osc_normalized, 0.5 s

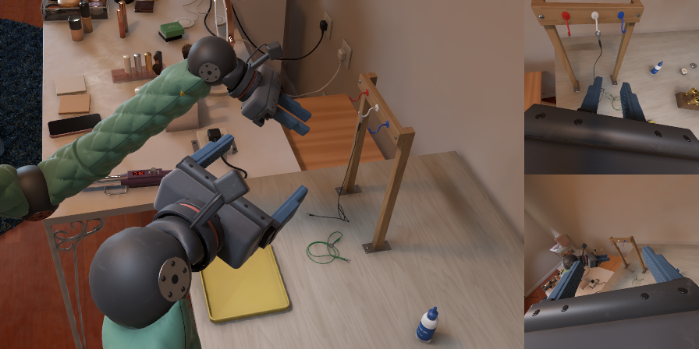R 708 -67 536, 78 61 -15, 57 -79 -24, 94. L 938 276 299, 75 -37 -55, -48 -87 -6, 30. Camera 510 -527 994, 29 67 -68, 93 -36 5

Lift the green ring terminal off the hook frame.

[0.363, 0.338, -0.568, -0.176, 0.150, -0.028, -0.49, -0.267, -0.012, -0.120, 0.060, 0.089, -0.537, 0.45]
